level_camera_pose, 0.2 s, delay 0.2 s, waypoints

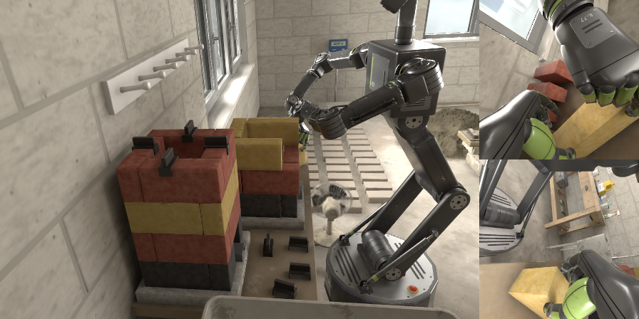R 228 720 1563, -35 89 -30, 63 -1 -78, 32, tips 17 15 124, 17 78 126, 6 45 63, -10 42 56, -22 42 51. L 149 678 1497, -20 97 -16, 62 0 -78, 42, tips 15 -8 124, 15 -86 126, 6 -43 74, -10 -40 66, -21 -39 60. Base. Camera 813, -3 44 90, 100 7 0
R557680641465589470563499422032t500500500i500500500m500500500r500500500l500500500 L537669624480597484562500422042t500500500i500500500m500500500r500500500l500500500 B500500500

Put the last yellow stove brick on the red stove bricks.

R556680641465589470562499422017t500530493i502469492m500499500l501499501 L538681624480597483564500423042r500500499l500500499
